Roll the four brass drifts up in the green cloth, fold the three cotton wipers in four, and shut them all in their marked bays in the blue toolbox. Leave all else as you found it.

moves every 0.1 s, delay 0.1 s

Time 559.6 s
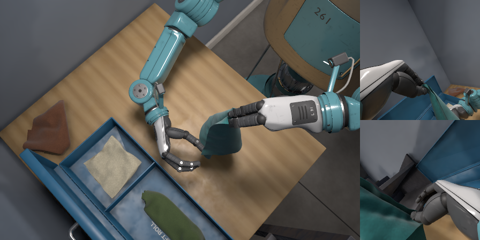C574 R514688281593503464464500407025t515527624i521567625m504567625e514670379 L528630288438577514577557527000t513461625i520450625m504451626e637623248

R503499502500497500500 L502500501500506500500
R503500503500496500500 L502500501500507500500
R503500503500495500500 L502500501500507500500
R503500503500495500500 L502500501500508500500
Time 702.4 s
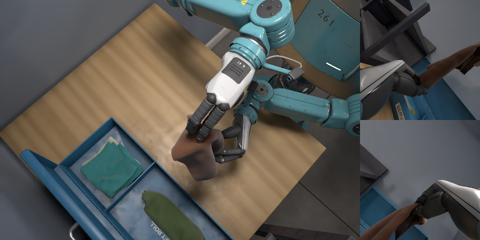C574 R512626280455571445456429445000t515538625i521552626m503551626e501640372 L521682282407486466466500594000t514462626i521448626m504450626e625689308

hold
hold
hold
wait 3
R498502501500500499500 L500499500
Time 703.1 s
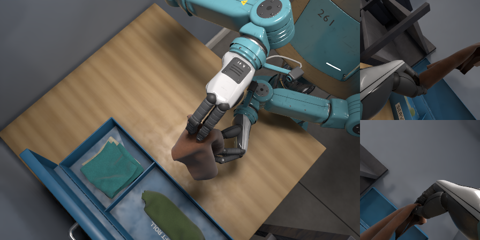C574 R512626280455571445456429445000t515538625i521552626m503551626e501640372 L521682282407486466466500594000t514461625i522449626m504451625e625689308

R496504503 L500498500499502500500e501499491
R494506505500500498500 L501496500498504500500e503498485
R492508507500499497500 L501495500498505500500e505498484
R489511509500499496500 L501494499497506500500e508499485
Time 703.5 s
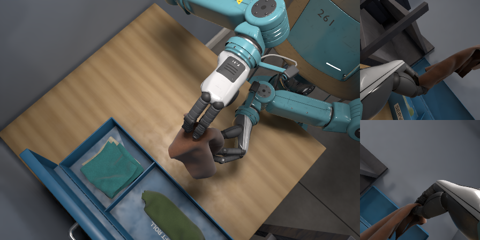C574 R509629282458572445454431444000t515538625i521552626m503551626e500641376 L521681283405485471471502596000t514461625i522449626m504451625e626689303

R487514511500499496500 L501493499496507500500e510500485
R486515511500499496500 L502492500496509500500e512499484
R486516512501498495500 L502492500496510500500e512498482
R486516512501498494500 L502491499496510501500
